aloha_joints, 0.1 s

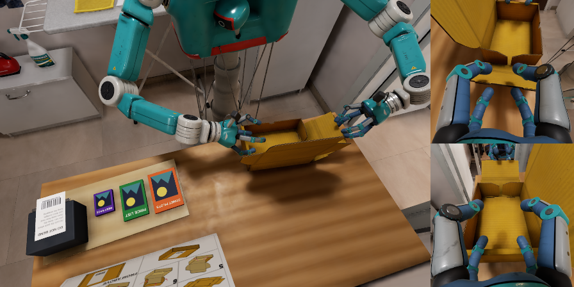R joints 31 40 -35 99 -80 46 -99, 470 -78 102, 19 92 -35, 65 -39 -65, 73, tips 0 -43 123, 42 0 123, 0 43 123, -43 0 123. L joints 50 51 -47 73 -56 69 -124, 525 199 105, -2 -83 -55, -72 -37 59, 44, tips 0 29 123, 28 0 123, 0 -28 123, -28 0 123. Torso joints 480. Base. Camera 781 -302 708, -47 14 -87, 30 95 -1
[0.877, 0.889, -0.820, 1.274, -0.978, 1.197, -2.156, 0.35, 0.000, 0.029, 0.123, 0.028, 0.000, 0.123, 0.000, -0.028, 0.123, -0.028, 0.000, 0.123, 0.547, 0.695, -0.618, 1.736, -1.402, 0.803, -1.721, 0.58, 0.000, -0.043, 0.123, 0.042, 0.000, 0.123, 0.000, 0.043, 0.123, -0.043, 0.000, 0.123, 0.480, 0.000, 0.000, 0.000]

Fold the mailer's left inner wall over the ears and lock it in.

[0.823, 0.867, -0.754, 1.098, -0.886, 1.308, -2.334, 0.32, 0.000, 0.027, 0.123, 0.025, 0.000, 0.123, 0.000, -0.025, 0.123, -0.025, 0.000, 0.123, 0.536, 0.683, -0.623, 1.725, -1.403, 0.800, -1.741, 0.61, 0.000, -0.043, 0.123, 0.042, 0.000, 0.123, 0.000, 0.048, 0.123, -0.055, 0.000, 0.123, 0.480, 0.000, 0.000, 0.000]
